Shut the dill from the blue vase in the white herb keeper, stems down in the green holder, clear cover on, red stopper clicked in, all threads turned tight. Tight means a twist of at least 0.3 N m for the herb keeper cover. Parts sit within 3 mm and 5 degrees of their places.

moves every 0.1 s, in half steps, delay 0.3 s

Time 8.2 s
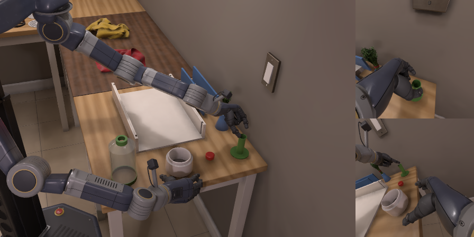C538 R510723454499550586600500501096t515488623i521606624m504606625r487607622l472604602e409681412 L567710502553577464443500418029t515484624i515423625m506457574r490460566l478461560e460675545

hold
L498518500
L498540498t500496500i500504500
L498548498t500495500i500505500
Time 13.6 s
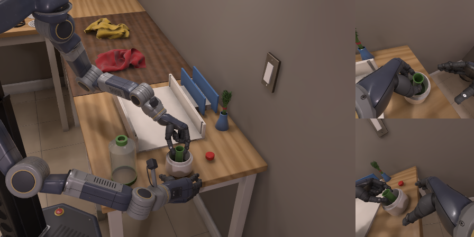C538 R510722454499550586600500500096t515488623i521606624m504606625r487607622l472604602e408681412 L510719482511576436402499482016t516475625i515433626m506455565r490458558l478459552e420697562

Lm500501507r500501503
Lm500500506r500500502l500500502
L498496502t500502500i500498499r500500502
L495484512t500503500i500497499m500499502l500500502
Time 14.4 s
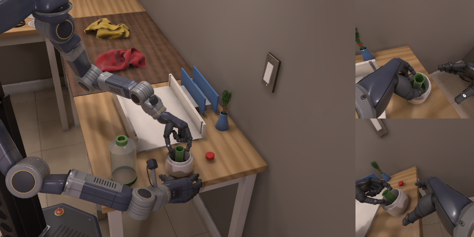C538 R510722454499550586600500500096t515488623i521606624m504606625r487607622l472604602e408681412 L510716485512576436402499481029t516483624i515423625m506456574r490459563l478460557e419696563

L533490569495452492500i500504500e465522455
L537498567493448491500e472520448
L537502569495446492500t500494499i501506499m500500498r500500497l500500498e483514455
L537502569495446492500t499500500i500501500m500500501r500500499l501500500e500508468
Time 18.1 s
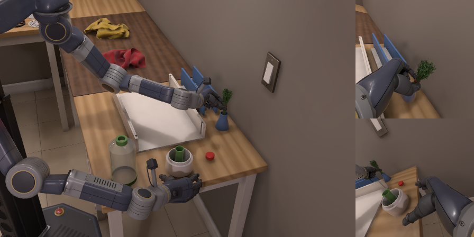C538 R510722454499550586600500500096t515488623i521606624m504606625r487607622l472604602e408681412 L555709542582557501501500400005t515468624i516440626m507456571r490460563l479461557e445688551

L498432502500530500500m500500497r500499497l500500498
L489446491500538498500
L477458478500538498500m500500497l500499498
L470478466500538500500
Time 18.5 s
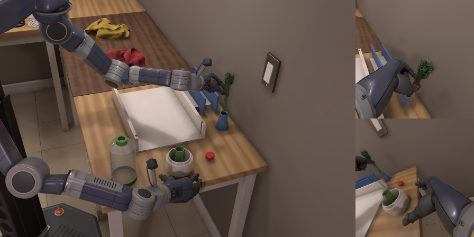C538 R510722454499550586600500501096t515488623i521606624m504606625r487607622l472604602e408681412 L555691542581558492490500401005t515468624i516440626m507456568r490460560l479460554e446686556

L467492460500538500500r499499499l500499499e463516517
L465498455500538500500e461514517
L465498455500538498500e463514513
L465498457500538500500
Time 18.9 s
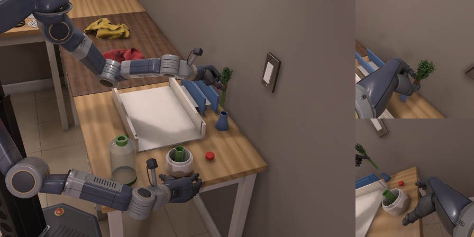C538 R510722454499550586600500501096t515488623i521606624m504606625r487607622l472604602e408681412 L549685535576557469462500408005t515468624i516440626m507456565r490459558l479459552e438690561

L465500457500538500500
L467498456500538500500
L467500456500538500500
L467500458500538500500e484494525
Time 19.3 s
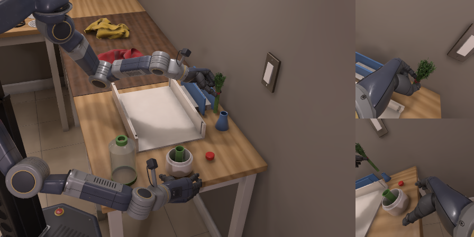C538 R510722454499550586600500501096t515488623i521606624m504606625r487607622l472604602e408681412 L542685525564557449437501422005t515468624i516440626m507456565r490458558l478459552e430693563

L467498456498538500500e490488529
L467498456498538500500
L467498456500540500500
L467498456500540500500
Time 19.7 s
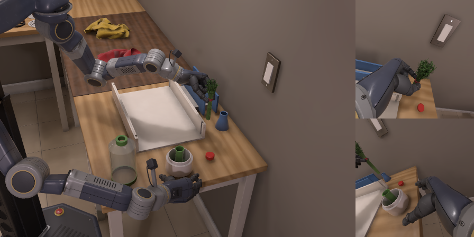C538 R510722454499550586600500500096t515488623i521606624m504606625r487607622l472604602e408681412 L534686514547557433418500443005t515468624i516440626m507456565r490458558l478459552e426692568

L469498456500538500500
L469500454500538500500e516472531
L467500454500538500500e522470530
L467498454500538500500e524472524
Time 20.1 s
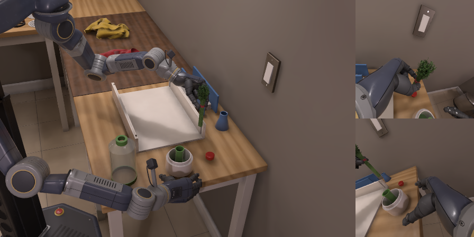C538 R510722454499550586600500501096t515488623i521606624m504606625r487607622l472604602e408681412 L527686504526557422405501469005t515468624i516440626m507456565r490458558l478459552e426689573

L467498454500538500500e529474516
L467498452500538500500e531476510
L467498452500538500500
L469500452500538500500t502492498
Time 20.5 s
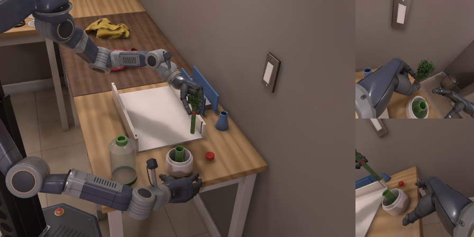C538 R510722454499550586600500500096t515488623i521606624m504606625r487607622l472604602e408681412 L520686494503557418400501497005t515468624i516440626m507456565r490458558l478459552e431683579

L471504456500536500500
L480508471500526500500
L489512485498516500500
L494510496498510500500
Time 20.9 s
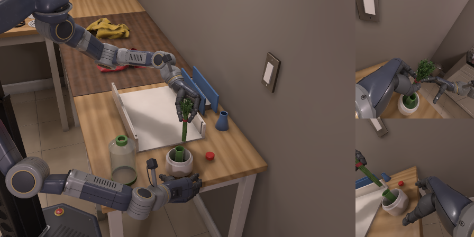C538 R510722454499550586600500500096t515488623i521606624m504606625r487607622l472604602e408681412 L512687484480558421403500525005t516468625i516441626m507456565r490458558l478459552e437680578

L496506498500506500500
hold
hold
L496498500
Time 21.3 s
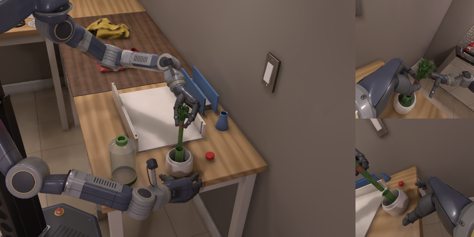C538 R510722454499550586600500500096t515488623i521606624m504606625r487607622l472604602e408681412 L511689482473557423406501534005t516468625i516441626m507456565r490458558l478459552e439680576

hold
L496500500
L496508500498500498500
L496518498498500494500
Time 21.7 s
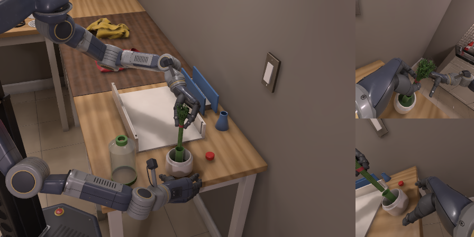C538 R510722454499550586600500500096t515488623i521606624m504606625r487607622l472604602e408681412 L511689482473557423406500534005t516468625i516441626m507456565r490458558l478459552e439680576

L496526498e490510495
L496532500e492508493
L498546500e489516487
L498560500e485522483
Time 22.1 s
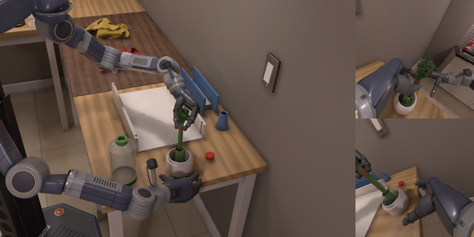C538 R510722454499550586600500500096t515488623i521606624m504606625r487607622l472604602e408681412 L511693482474557422406503534005t516468625i516441626m507456565r490458558l478459552e437682575

L496564500e485522481
L496558500e487518481
L496544500e493512485
L496526500
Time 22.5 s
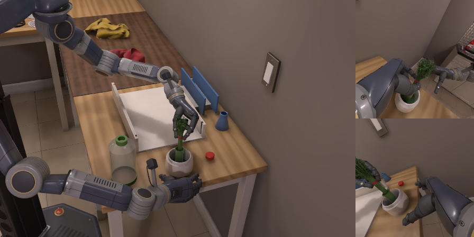C538 R510722454499550586600500500096t515488623i521606624m504606625r487607622l472604602e408681412 L511705482474557422406503534005t516468625i516441626m507456565r490458558l478459552e433686572

L498512500
hold
hold
hold
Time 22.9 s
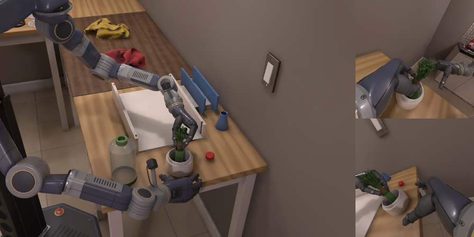C538 R510722454499550586600500500096t515488623i521606624m504606625r487607622l472604602e408681412 L511712482474557422406503534005t516468625i516441626m507456565r490458558l478459552e432688570

hold
hold
L498500498
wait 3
Lt500496499i501504499
Lt499500500i500501500
Lt500502500i500498500
Lt500503500i499497500
Lt500503500i499496500
Lt500507500i499492500m500500502r500500502l500500502
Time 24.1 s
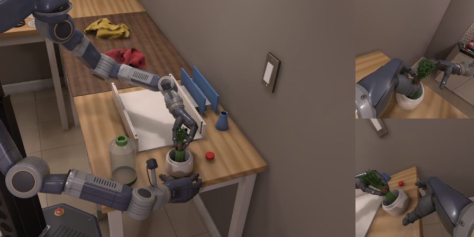C538 R510722454499550586600500500096t515488623i521606624m504606625r487607622l472604602e408681412 L511712482474557422406503534007t516470625i516440626m507456565r490458558l478459552e432688570

Lt500504500m500499504r500502503l500500503
Lt499502499i500496499m500500504r501503504l500500503
Lm499500504r500502503l501503504
Lt499500500r500500502l501502503
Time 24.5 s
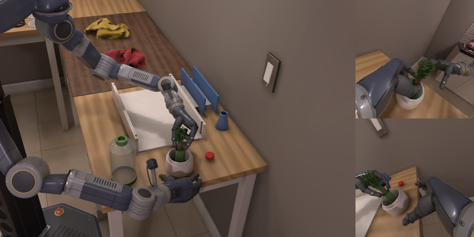C538 R510722454499550586600500500096t515488623i521606624m504606625r487607622l472604602e408681412 L511712482474557422406503534016t516475625i515432626m507456567r490459559l478459554e432688570

L501496510t500504500i500496500m500500502r500500502l501501503
L508494533m500500502r500500502l500500502
L514480551502504496500m500500502
L518454557505512490500t500501500m500500502r500499501
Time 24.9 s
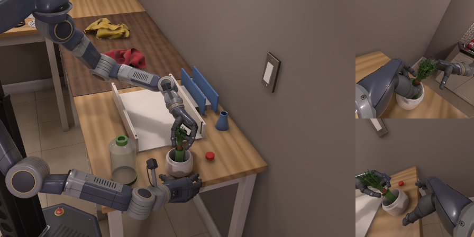C538 R510722454499550586600500500096t515488623i521606624m504606625r487607622l472604602e408681412 L511712482474557422406503534018t515476624i515430625m506456571r490461563l479461558e432688570

L515426543509524485500r500499501e544452531
L507400519514536477500m500500501r500499501e564436529
L494388496516544471500e571430521
L481386485516546469500r500500501e565430513
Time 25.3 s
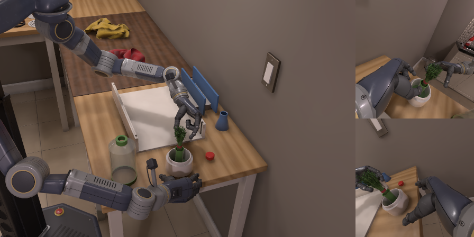C538 R510722454499550586600500500096t515488623i521606624m504606625r487607622l472604602e408681412 L515703494471562427410508542022t515479624i515427625m506456573r490460565l479461559e436683575

L458400475518546469500e552438508
L432420463518544469500e538450505
L411446454516544471500e526466500
L399470449516546471500e520476495
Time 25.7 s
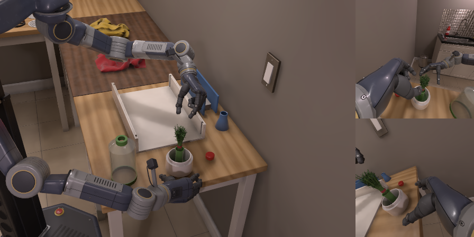C538 R510722454499550586600500500096t515488623i521606624m504606625r487607622l472604602e408681412 L509679491466580450436519574022t515479624i515427625m506456574r490460566l479461559e449668579

L396486446516546471500e523480490
L396494446518544471500e525482486
L396500446518544471500e532478478
L393506448516546469500e536472470
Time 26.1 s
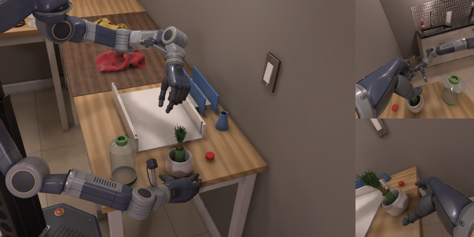C538 R510722454499550586600500501096t515488623i521606624m504606625r487607622l472604602e408681412 L491673482471591469465520592023t515479624i515427625m506456574r490460566l479461559e454662579

L399520451516546469500e537478464
L409542455516544471500e535486456
L432552467514536475500e527492460
L463548481509526483500
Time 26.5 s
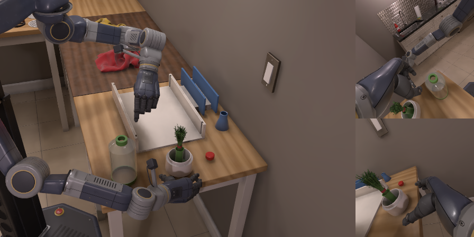C538 R510722454499550586600500501096t515488623i521606624m504606625r487607622l472604602e408681412 L469676472486598490502511599023t515479624i515427625m506456574r490460566l479461559e461657573

L484536495505516490500
L494520500502508494500
hold
hold
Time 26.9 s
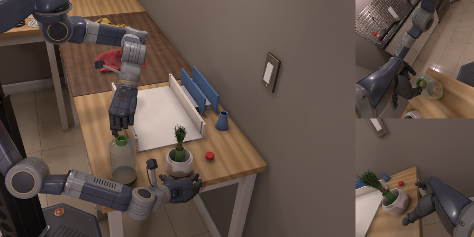C538 R510722453499550586600500500096t515488623i521606624m504606625r487607622l472604602e408681412 L460686468499600499523501597022t515479624i515427625m506456574r490460566l479461559e465656567

hold
L498500500t500501500i500499500m500501501
Lt500508502i501491502m499501511r500501505l500500501
Lt500519502i502481502m498486535r499499524l501502514
Lt500527499i503476500m498456547r496473549l499490538
Lt500524497i504480498m499442536r497439547l494458546
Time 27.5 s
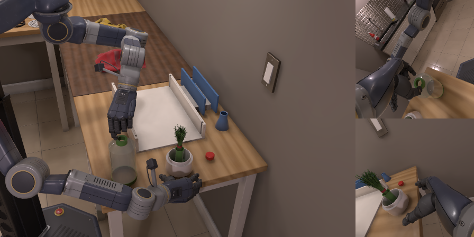C538 R510722454499550586600500500096t515488623i521606624m504606625r487607622l472604602e408681412 L460687468500600500525500597023t515480624i515426625m506457575r490460566l479461559e465657567

Li504487497m500460514r499441526l492436526
Lm500478501r501466505l492449503
Lm500490499r501486499l500478494
Lr500492499l501492496
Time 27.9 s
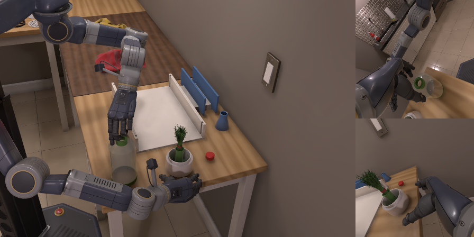C538 R510722454499550586600500500096t515488623i521606624m504606625r487607622l472604602e408681412 L460687468500600500524500597095t515511623i520398625m504404626r487408623l473421610e464657567

Rt500499500i500502500
Rt500493497i500508496m500504498r500502499
Rt500485492i500515492m500513493r500509495l500505497
Rt501481488i500519487m500519487r500517489l499512491
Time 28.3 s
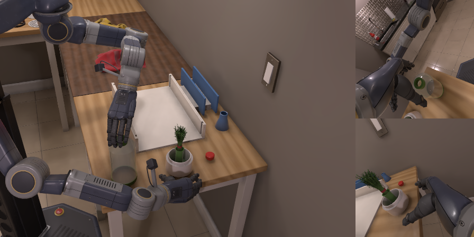C538 R510722454499550586600500500096t515488623i521606624m504606625r487607622l472604602e408681412 L460687468500600500524500597096t515512623i521395624m504394625r488394622l472397603e464657567

Rt500483486i500518486m500518486r500518487l499515488
Ri500512489m500512490r500511491l498514486
Ri500506494r500508493
Rl499506493
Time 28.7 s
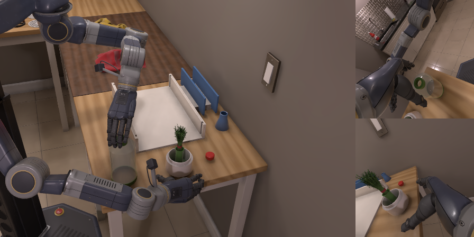C538 R510722454499550586600500500096t516470613i521622616m504622615r487620614l471613596e408681412 L460687468500600500524500597096t515512623i521395624m504394625r488393622l472396602e464657567

Rl499504496
R497504508t500507506i500489508m500491507r500490508l501490509
R498514522t500512510i500487510m500487510r500488510l502489511
R499522542i500488510m500488510r500488509l502491509 L498508500
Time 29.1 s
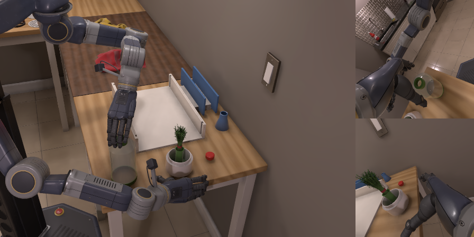C538 R510722454500550586600500500096t515464606i521630607m504631608r487630605l470623587e408681412 L460687468500600500524500597096t515512623i521395624m504394625r488393622l472396602e464657567

R500528560502498500500t500508506i500491507m500489508r500495504l501496503 L498526500500502500500
R499524572t500505503i500494504m500495504r500495503l500497502 L498542502
R497512576t500504502i500496502m500496502r500496503 L498554502502500500500
R495502570t500497498i500492504m500494503r500495503l499494504 L496554500t500496501i500505501m500505500r500505500l500503502
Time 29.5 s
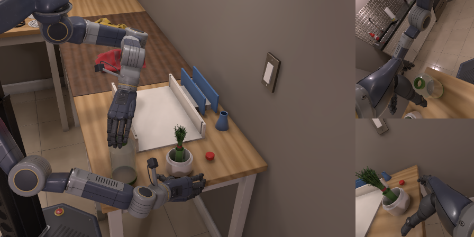C538 R510726460499550587600500501096t515475615i521617618m504618619r487618615l472612597e410682417 L460689468500600500525500597096t515512623i521395624m504394625r488393622l472396602e464658567

R496496554t500498499m500494503r500495503l500494504 L496546498e488518501
R498496532t500502501i500493503m500494503r500495503 L496530500t500492501i500507500m500505500r500505500l500503502e492508503
R497498512i500494502m500495501r500495503l500496502 L498514500t500493500i500505500m500505500r500505500l500504502
Rt500504502m500495500r500495502l500496502 Lt500494500i500505500m500505500r500505500
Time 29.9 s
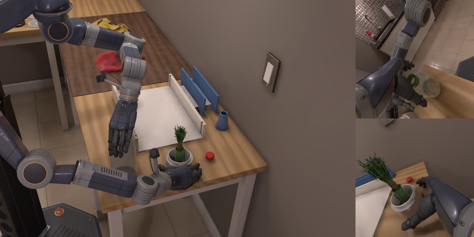C538 R510729476498550587600500502096t515477617i521609623m504610624r488612619l472604602e411683423 L460700468500600501525500597096t515510624i521398625m504397625r488396622l472397603e461664567

Rt500503502i500502499m500495500r500494501 Lt500495500i500501500m500505500r500505500
Rt500504503m500494500r500495500 L496498500t500490501i500505501m500503500r500507500l500504502
Rt500505503m500494500r500496500l500499501 Lt501470500i500515502m500507501l500505502
Rt500506503i500502499m500499500r500496500 Lt502451494i499526500m500513500r500506500
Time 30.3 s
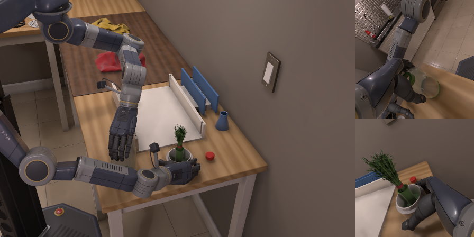C538 R510729478499549587600500501096t515481619i521603625m504603625r488606622l472598605e411683424 L460703468500600500525500597085t515503624i521404625m504402625r488403622l472402605e460664568

Rt500507502r500496500l500497501 Lt503446490i499529499m500516500r500507500
Rt500506502i500502500r500496500l500495502 Li499530499m500517499r500508500
Rt500505501r500496500l500494502 Lt502447489l500501500
Rt500507501r500501500l500494501 Lm501517499r501508501
